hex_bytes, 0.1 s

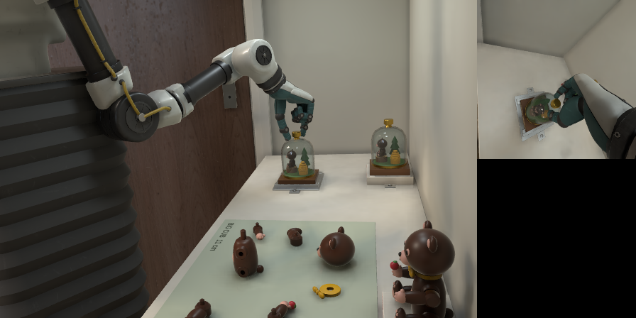R 117 246 1137, 4 100 0, 85 -3 53, 18, tips 15 24 124, 15 69 125, 6 44 67, -10 40 59, -21 39 54. Base. Camera 371, -2 25 97, 100 9 0

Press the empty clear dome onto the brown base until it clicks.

8067E87B18008008009FE7FA7B77F67F4851800800800800800800800800800800800800800
